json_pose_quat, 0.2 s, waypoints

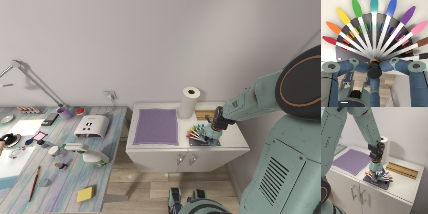R 352 -58 56, 0 0 -100, -31 -95 0, 22, tips 0 -20 132, 18 9 133, -14 9 131. Base. Camera 51 215 697, 65 4 -76, 6 -100 0
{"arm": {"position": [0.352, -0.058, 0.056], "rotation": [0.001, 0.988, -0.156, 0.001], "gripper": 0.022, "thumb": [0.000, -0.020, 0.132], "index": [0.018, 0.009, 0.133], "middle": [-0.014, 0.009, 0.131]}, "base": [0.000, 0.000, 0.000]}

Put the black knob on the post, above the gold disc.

{"arm": {"position": [0.353, -0.058, 0.055], "rotation": [0.001, 0.919, -0.394, 0.003], "gripper": 0.007, "thumb": [0.000, -0.013, 0.129], "index": [0.006, 0.000, 0.125], "middle": [-0.006, 0.006, 0.128]}}
